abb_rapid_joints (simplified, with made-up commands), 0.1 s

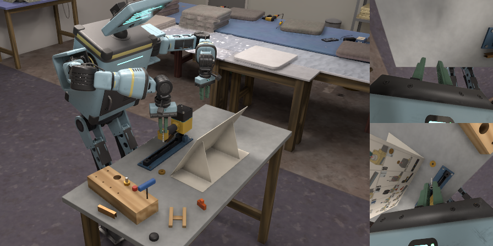R joints 130 33 -111 96 -75 78 -81, 517 -171 213, 1 0 -100, -65 -76 0, 9. L joints 96 76 -80 130 84 -88 45, 361 339 145, 1 0 -100, -16 -99 0, 29. Torso joints 452. Base. Camera 1489 -1237 1042, -55 68 -48, 77 63 2
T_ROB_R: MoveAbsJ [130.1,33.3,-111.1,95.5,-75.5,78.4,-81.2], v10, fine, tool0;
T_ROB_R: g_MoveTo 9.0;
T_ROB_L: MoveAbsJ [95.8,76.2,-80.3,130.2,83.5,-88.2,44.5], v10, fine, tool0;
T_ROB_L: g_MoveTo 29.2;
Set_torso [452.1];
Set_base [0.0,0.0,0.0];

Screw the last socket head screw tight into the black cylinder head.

T_ROB_R: MoveAbsJ [130.0,33.2,-111.1,95.2,-75.4,78.4,-81.4], v150, fine, tool0;
T_ROB_R: g_MoveTo 6.2;
T_ROB_L: MoveAbsJ [95.7,76.1,-80.3,130.0,83.6,-88.3,44.5], v80, fine, tool0;
Set_base [13.2,-28.9,3.9];
